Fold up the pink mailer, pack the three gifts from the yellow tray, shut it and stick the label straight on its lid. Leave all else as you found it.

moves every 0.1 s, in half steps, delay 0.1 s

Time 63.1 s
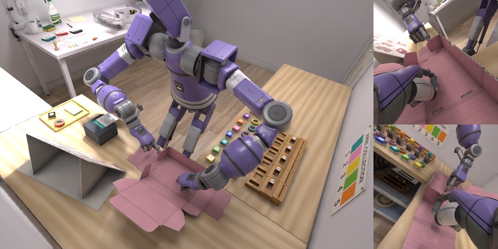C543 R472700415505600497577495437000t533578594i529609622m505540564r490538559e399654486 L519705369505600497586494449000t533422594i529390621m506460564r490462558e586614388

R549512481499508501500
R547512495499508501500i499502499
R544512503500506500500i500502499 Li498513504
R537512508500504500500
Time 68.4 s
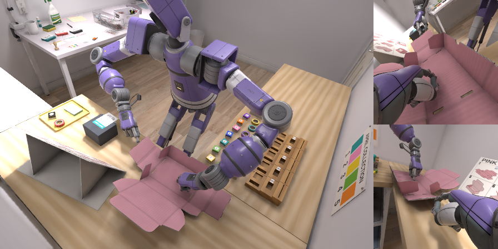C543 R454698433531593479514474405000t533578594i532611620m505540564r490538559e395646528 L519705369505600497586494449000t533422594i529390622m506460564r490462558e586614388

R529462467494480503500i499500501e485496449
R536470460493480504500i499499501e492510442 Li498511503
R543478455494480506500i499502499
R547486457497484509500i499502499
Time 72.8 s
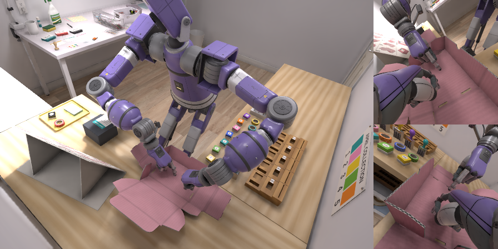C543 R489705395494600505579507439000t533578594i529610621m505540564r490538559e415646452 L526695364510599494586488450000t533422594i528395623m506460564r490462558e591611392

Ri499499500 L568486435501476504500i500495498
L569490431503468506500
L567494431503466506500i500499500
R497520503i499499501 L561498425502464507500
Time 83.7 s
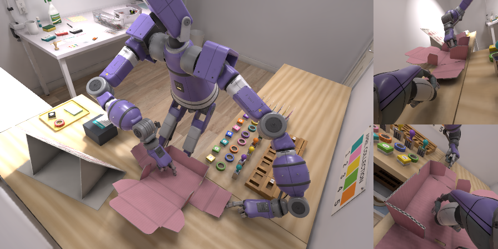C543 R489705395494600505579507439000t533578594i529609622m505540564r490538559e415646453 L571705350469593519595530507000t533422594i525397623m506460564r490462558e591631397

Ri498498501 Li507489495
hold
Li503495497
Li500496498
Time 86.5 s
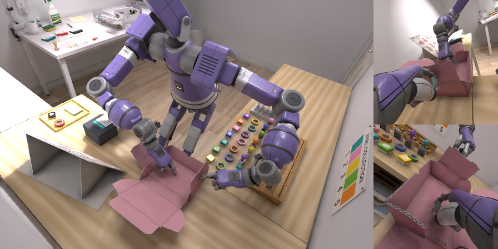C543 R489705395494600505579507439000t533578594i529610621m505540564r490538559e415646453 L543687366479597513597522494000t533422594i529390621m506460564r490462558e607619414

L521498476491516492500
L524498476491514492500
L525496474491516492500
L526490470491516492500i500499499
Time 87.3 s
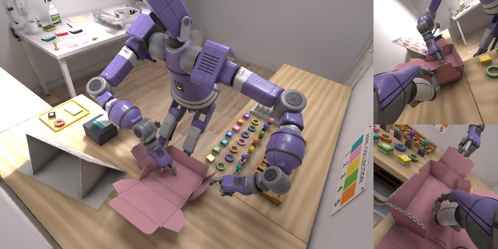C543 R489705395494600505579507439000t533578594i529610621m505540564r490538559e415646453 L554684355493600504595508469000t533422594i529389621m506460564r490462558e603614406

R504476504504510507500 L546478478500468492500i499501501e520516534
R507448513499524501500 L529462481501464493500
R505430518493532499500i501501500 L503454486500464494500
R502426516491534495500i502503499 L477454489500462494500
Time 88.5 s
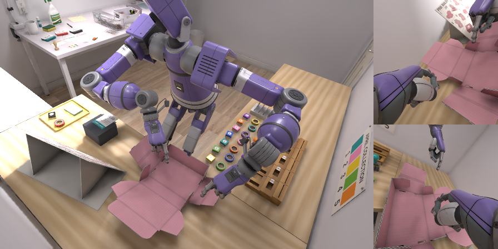C543 R486675395502600495537495407000t533578594i529610622m505540564r490538559e409641455 L540668347506600504589493546000t533422594i529390622m506460564r490462558e606615411

L446496498500472497500
L479498499
L497500500
hold
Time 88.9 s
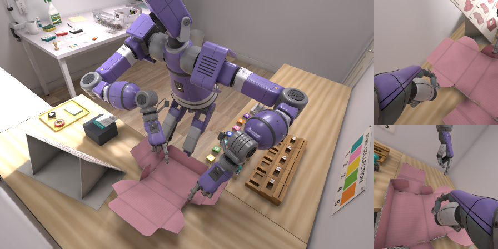C543 R485675395502600495537495407000t533578594i529610622m505540564r490538559e409641455 L531667347507600505580491559000t533422594i529390622m506460564r490462558e604612407

hold
hold
hold
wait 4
Le499508501
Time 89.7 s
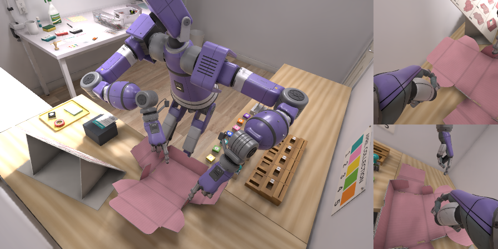C543 R486675395502600495538495407000t533578594i529610622m505540564r490538559e409641455 L531667347507600505580492559000t533422594i529390622m506460564r490462558e604612407

Le499514501
Le499518501
Le499518501
Le497526503
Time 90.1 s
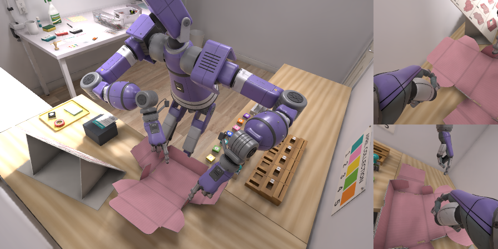C543 R486676395502600495537495407000t533578594i529610622m505540564r490538559e409642455 L531667347507600505580492559000t533422594i529390622m506460564r490462558e604616407

Le497528503
L500500500e496528501
R500502503 L501502501501498499500e493538502
Le490546502
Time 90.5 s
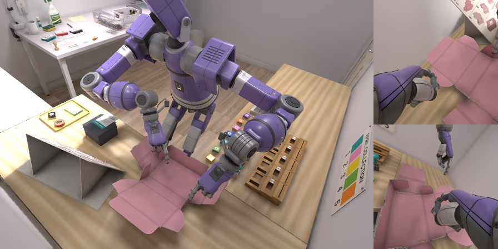C543 R486675395502600495538495407000t533578594i529610622m505540564r490538559e409641455 L531667347507600505580491560000t533422594i529390622m506460564r490462558e603623408

R500500500 Le486554503
Le480564503
Le476562502
Le480544500
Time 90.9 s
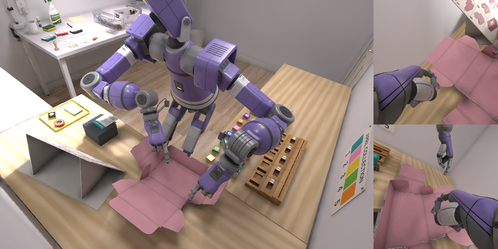C543 R486675395502600495537495407000t533578594i529610622m505540564r490538559e409641455 L531667347507600505579491560000t533422594i529390622m506460564r490462558e600632408

hold
hold
hold
B497500500
B486501499
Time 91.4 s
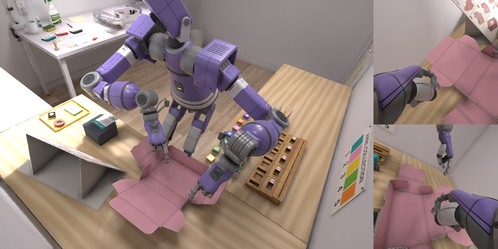C543 R486675395502600495538495407000t533578594i529610622m505540564r490538559e409641455 L531667347507600505579491560000t533422594i529390622m506460564r490462558e597638408

B471502498
B460503498
B459503498
B468503498
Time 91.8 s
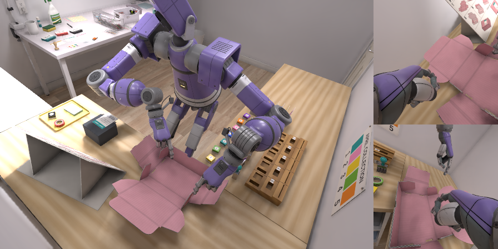C543 R492675404502600495537495407000t533578594i529610622m505540564r490538559e416641464 L537667356508600505580491560000t533422594i529390622m506460564r490462558e604638416

B484502499
hold
hold
hold
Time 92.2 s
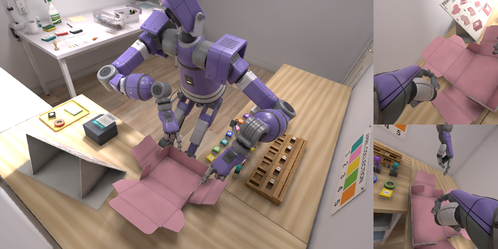C543 R498675411501600495537495407000t533578594i529610622m505540564r490538559e422641471 L543667363507600505580491560000t533422594i529390622m506460564r490462558e609638423

hold
hold
hold
hold
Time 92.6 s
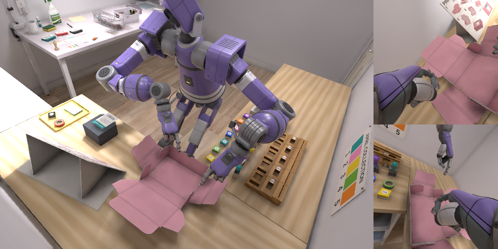C543 R497675411502600495537495407000t533578594i529610622m505540564r490538559e421641471 L542667362507600505580491560000t533422594i529390622m506460564r490462558e609638422

hold
L500500500
L500500500
Lt500504505m500501502
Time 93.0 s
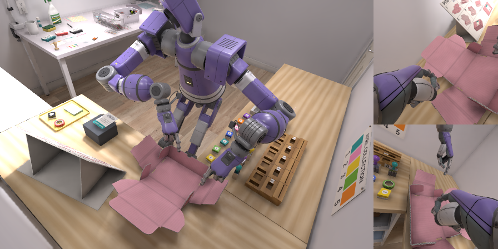C543 R497675410502600495537495407000t533578594i529610622m505540564r490538559e421641471 L542667362507600505580491559000t533422594i529390622m506460564r490462558e609638422

Lt498521519i498502501m500501519r500500501
Lt492554531i496503502m500481548r500499504
Lt487571524i496503502m500451555r500499505
Lt486565509i497503502m501441538r500499505
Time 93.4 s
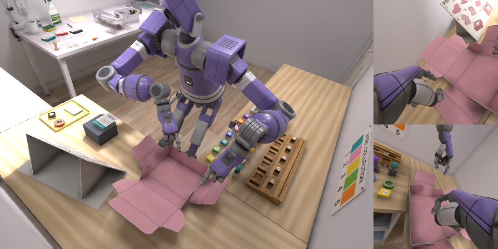C543 R497675410502600495537495407000t533578594i529610622m505540564r490538559e421641471 L542667362507600505580491560020t528457622i526392623m505453602r490462561e609638423

Lt490541498i499502501m501458512r500498504
Lm501476500
Lt498507498
hold
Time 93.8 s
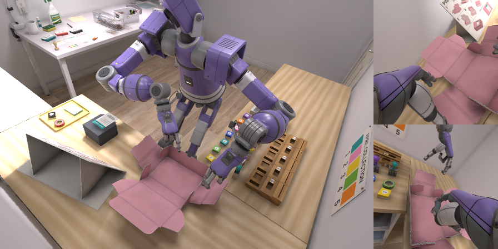C543 R497675410502600495537495407000t533578594i529610622m505540564r490538559e421641471 L542667362507600505580491559096t516511623i524394624m507395625r490460566e609638423

Rt499499502 Lm500498500
Rt499487515i498499501m500498510
Rt494461529i497498502m500508538r500501502
Rt489434528i496497502m500536555r500501504
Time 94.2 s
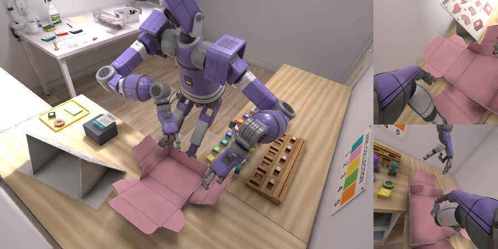C543 R497675410502600495537495407000t532570604i528610622m505538571r490538559e421641471 L542667362507600505580491560096t515512623i524394624m507393625r490460566e609638423

Rt487433515i496496502m501559546r500501505
Rt488449500m501552521r500501505
Rt492472496m501533504r500502504
Rm501515499
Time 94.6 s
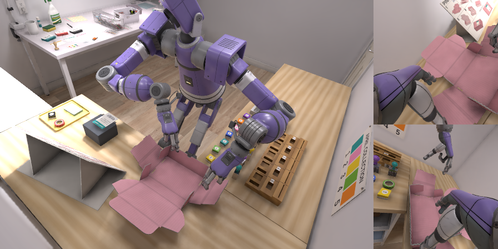C543 R497675410502600495537495407090t518496625i524606624m506596626r490539565e421641471 L542667362507600505580491560096t515512623i524394624m507393625r490460566e609638423

hold
Rm500502500
R506500500499506499500t500510501i500495501m500493500 L493502499500498500500
R514500500497518497500t500516501i500489501m500487500 L482504496501494499500
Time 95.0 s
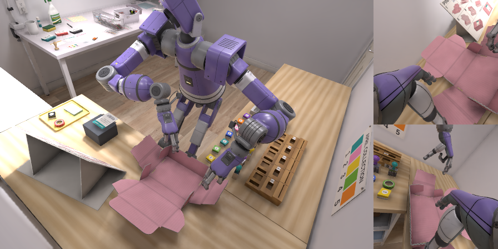C543 R497675410502600495536495407096t515489623i523605625m507606625r490541566e421641471 L542667362507600505580491560096t515512623i524394624m507393625r490460566e609638423

R521500501497526494500t500514500i500487500m500488500 L473504493501490499500
R524500501497528494500t500512500i500489500m500488500 L469506492501488499500
R524502501497528494500t500512500i500489500m500488500 L467506494501490499500
R523502500496528496500t500514500i500488500m500488500 L469506495500490500500
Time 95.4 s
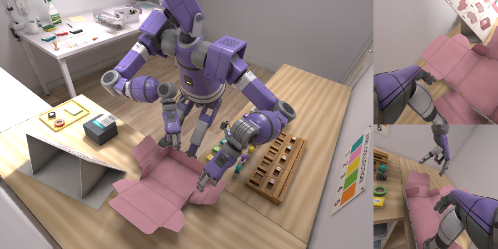C543 R502675410504600492518492402067t515507624i523589625m506589625r490541566e426646469 L536668361509599507575489565096t515512623i524394624m507393625r490460566e607636419

R524504501496528496500t500512500i500489500m500488500 L467508494500490500500
R523508500497528497500t500503500i500489500m500489500 L467508494503490500500
R520514500499528496500t500502500i500495500m500495500e535516489 L469506492503490500500
R517516500497528494500t500502500i500496500m500497500 L470506493501490499500
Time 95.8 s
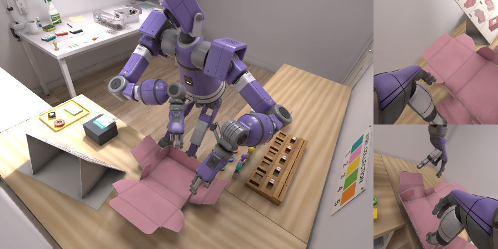C543 R507677410506599489496489401041t515519624i523575626m506574625r490541566e435651466 L529669359508599509570488571096t515512623i524394624m507393625r490460566e602637414

R513520501496528496500t500505499i500497499m500497499r500500499 L470508493501490499500
R510522501496528496500t499500500i500499500m500499500 L470510493501490499500
R507522501497528494500t500504500i500497500m500498500 L470510493500490500500
R506524500497528494500t501513498i500493499m500494499r500500498 L470512493500488500500
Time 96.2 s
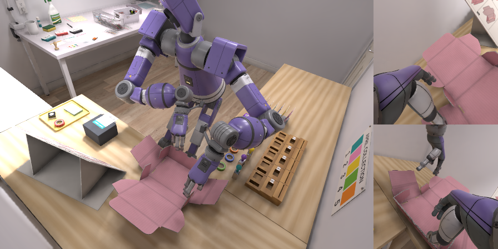C543 R509682410507599485472487405035t515522624i523572625m506572625r490541566e444657466 L522672358509599511563486576096t515512623i524394624m507393625r490460566e593642410

R507522501496528496500t500499500i500501500m500501500r500500501 L472516495501488499500
R506524500496528496500t500495501e530518501 L476520496501490499500
R506524500497526494500e528516502 L482524496501490499500
R504524501499528496500e531518505 L486528497501490499500
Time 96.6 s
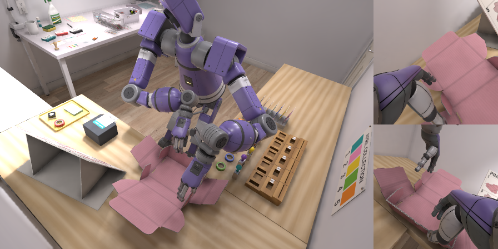C543 R511686410507598481455486412035t515522624i523572625m506572625r490541566e449660467 L517675357508599512557485581096t515512623i524394624m507393625r490460566e588646408

R503526500497522497500e526516508 L491530497501490499500
R500534497499510499500e510512510 L496532499501490499500
R497536494e499510510 L499532499501490499500
R497538494e496508510 L500532500500490500500
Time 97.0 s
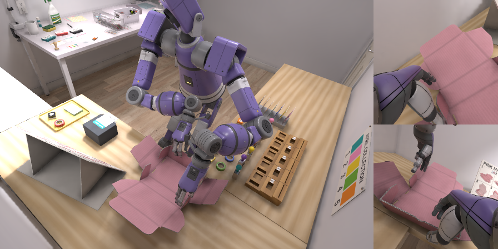C543 R511693410507598479443486419037t515521625i523572625m506573625r490541566e453663468 L515682356509599514551483585096t515512623i524394624m507393625r490460566e585649409

R497530497 L500524500500492500500
L500512500
R499502499
hold
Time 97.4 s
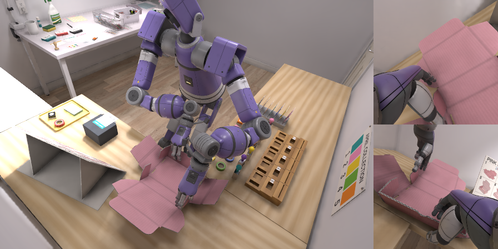C543 R510698409507598479444486418037t515521625i523572625m506573625r490541566e453665470 L515686356508599515547483587096t515512623i524394624m507393625r490460566e585651410

Rt500507500i500495500m500496500
hold
Rt500506499i500495500m500496500
Rt500505499i500495500m500496500
Rt500504500i500495500m500496500
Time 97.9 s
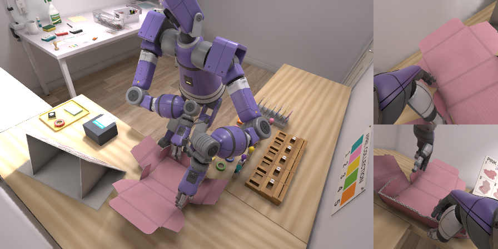C543 R510698409507598479444486418026t515528625i523568625m506569625r490541566e453665470 L515686356508599515547483587096t515512623i524394624m507393625r490460566e585651410

Ri500495500m500496500
Rt500503500i500495500m500496500
Rt499504500i500495500m500496500
Rt499504500i500495500m500496500
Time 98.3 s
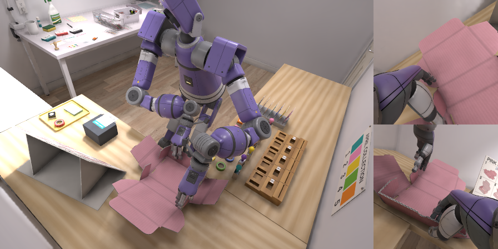C543 R510698409507598479444486418016t516532624i523561625m506564625r490541566e453665470 L515686356508599515547483587096t515512623i524394624m507393625r490460566e585651410

Rt500504500i500495500m500496500
Rt500504500i500495500m500496500
Rt500504500i500494500m500495500
Rt500504500m500495500
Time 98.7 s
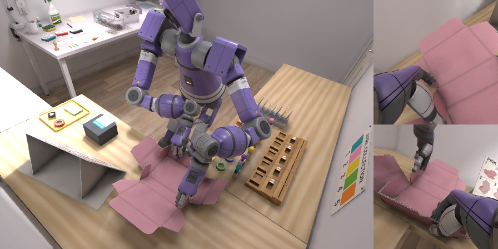C543 R510698409507598479444486418005t515537624i523555626m506559625r490541566e453665470 L515686356508599515547483587096t515512623i524394624m507393625r490460566e585651410

Rt500499500i500499499m500495500
Rm500495500
Rt501512496i499492497m499497498r500500499
Rt502524491i497488496m499493495r500500497
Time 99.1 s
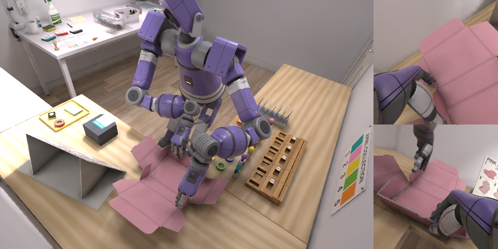C543 R510697409507598479444486418002t515536625i524553625m507553626r490541566e453665470 L515686356508599515547483587096t515512623i524394624m507393625r490460566e585651410

Rt504531486i496485494m499489493
R497500497507498496500r500500497
R493500490521496487500t504527487i496484493r500500497
R490500485529494481500r500500497e483484489
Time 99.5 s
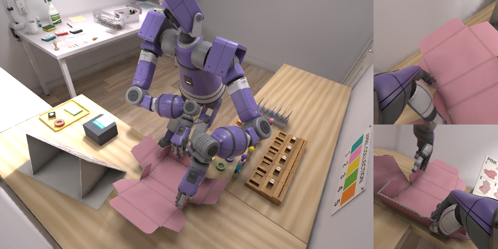C543 R510697409508598480444488418000t515540624i525552626m507553625r490541563e452665470 L515686356508599515547483587096t515512623i524394624m507393625r490460566e585651410

R491502483531492480500r500500497e473468476
R491504483532492478500e467456471 L500500500
R490504485532492478500m499492495r500501497e470452471
R493504487525494483500e477462478
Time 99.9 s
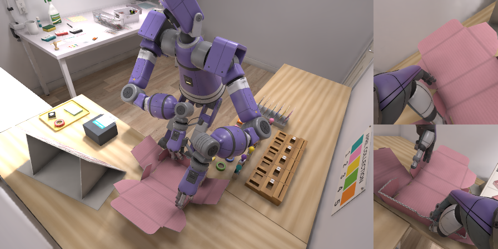C543 R509697406523597503448515416000t517538624i527550625m507552624r490541560e447659466 L515686357508599515547483587096t515512623i524394624m507393625r490460566e585651410

R497502494514498491500
Ri492485493m499493496r500501498
hold
hold
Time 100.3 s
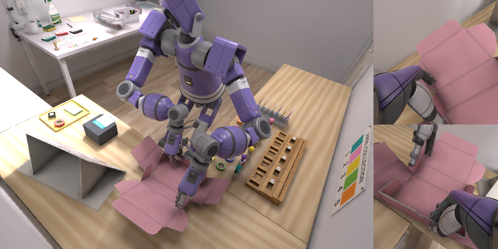C543 R508697405530594515451529418000t516539624i524551626m507552624r490542556e445654463 L515686357508599515547483587096t515512623i524394624m507393625r490460566e585651410

hold
hold
L499500499
hold
L499500499
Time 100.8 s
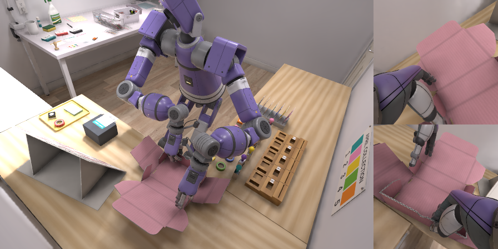C543 R508697405530594515451529417000t515539624i522552626m507553624r490542556e444654463 L515686356508599515547483587096t515512623i524394624m507393625r490460566e585651410

hold
hold
L510508510499498501500
L519516521496496501500
L523518525496494501500
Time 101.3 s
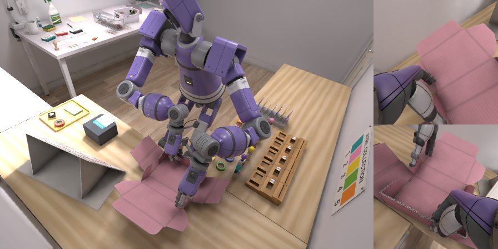C543 R508697405530594515451529417000t515539624i522552626m507552624r490542556e444654463 L517687358508599514546484587096t515512623i524394624m507393625r490460566e588651412

L523516525497494503500
L520506528
L519494532
L518490528
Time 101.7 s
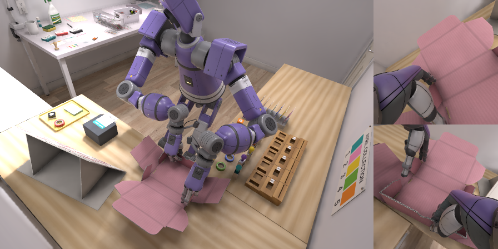C543 R508697405530594515451529417000t514539624i522552626m507552624r490542556e444654463 L521689364506599512543486589096t515512623i524394624m507392625r490460566e595650416

L515492525
L515494522m500503501
L515496522m500504501
L515498522
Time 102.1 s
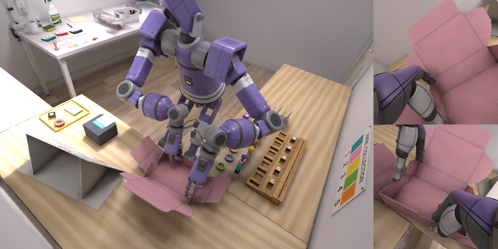C543 R508697405530594515451529417000t514539624i522551626m507552624r490542556e444654463 L524687368506599512543487589096t515512623i524394624m507391625r490460566e599647418

Ri497483492m498493497r500501500 L513502524501500499500m499505501
L513504524m499506501
L515508522m500507501
Ri494485493 L515512522
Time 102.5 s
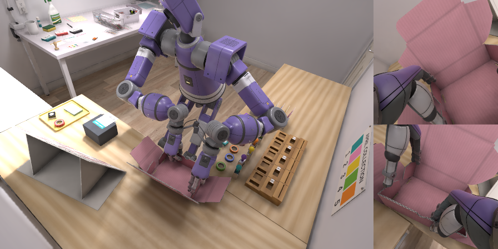C543 R508697405530594515451529418000t515539624i525550625m506552624r490543556e444654463 L527686373506599511543487589096t515512623i524394624m506390624r490460566e603645421

L516516524500500500500m500507502
L512522520490500504500m500507502
L509526514479500510500
L506528511475500515500
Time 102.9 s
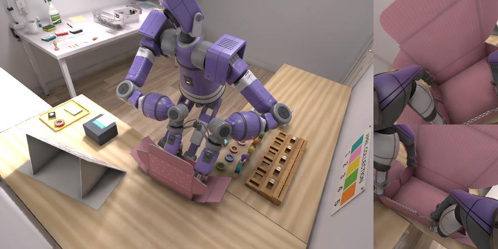C543 R508697405530594515451529418000t515539624i526550625m505552624r490543556e444654463 L529688378502600504544496590096t515512623i524394624m506395625r490460566e610643428

L506526508476500513500
L504522504486498506500m500504501
Ri493484492m500494497 L503518500
Lt500495502
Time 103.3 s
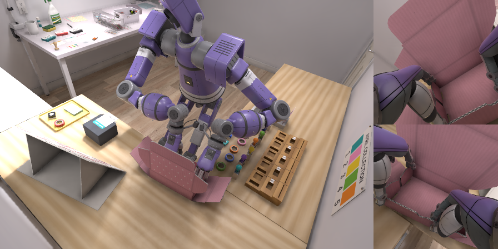C543 R508697405530594515451529418000t515539624i526551625m505552624r490543556e444654463 L530691379494599488543513589096t515516622i524394624m506394625r490460566e612647437

hold
Lt500493502m500504502
hold
Rt502522491i493487494m500496498 Lt501493503
Rt501508498i497496499m500499500 L501514499504500499500
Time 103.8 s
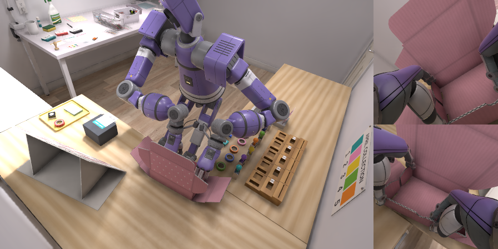C543 R508697405530594515451529418000t516538624i527550625m506552624r490543556e444654463 L530691379494599487543514589096t514514622i524394624m506393625r490460566e612647438

Rt500499500i500501500m500501500 Lt501492503
Rt500499500m500501500
Rt500499500i501502500m500502500 Lt502491503
Rt500498500i501502500m500503500 Lm500506501
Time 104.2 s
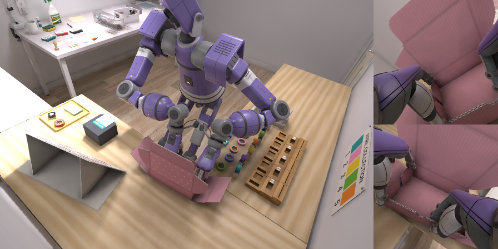C543 R508697405530594515451529418002t515536625i527552626m506554624r490543556e444654463 L530691379494599487544514589096t514515622i524394624m506392625r490460566e613647438

Rt500495499i502509500m500506500r500499502 Lt502490503m501507501
Rt500490500i499515499m500512501r500499505 Lt502490503
Rt500489500i498516499m500513501r500499505 Lt502490503
Ri498509500r500499505 Lm500507502
